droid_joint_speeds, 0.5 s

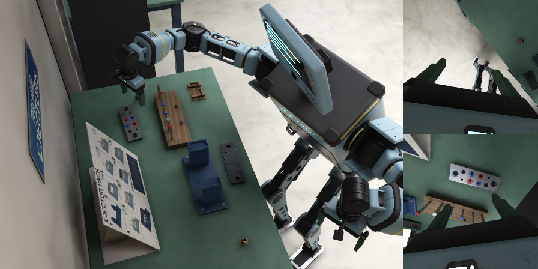R joints 130 72 -88 78 91 -102 -2, 501 -557 167, 0 -1 -100, 15 -99 1, 93. L joints 145 72 -83 115 -67 115 -122, 387 372 278, -1 0 -100, 17 -99 0, 110. Torso joints 374. Base. Camera 1078 646 1510, -38 -51 -77, -79 62 -1

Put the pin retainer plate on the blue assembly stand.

[-0.18, -0.12, -0.11, -0.28, 0.01, 0.27, -1.52, 0.24, 0.00, 0.00, 0.00, 0.00, 0.00, 0.00, 0.00, 0.00, 0.001, 0.000, 0.000, 0.000]
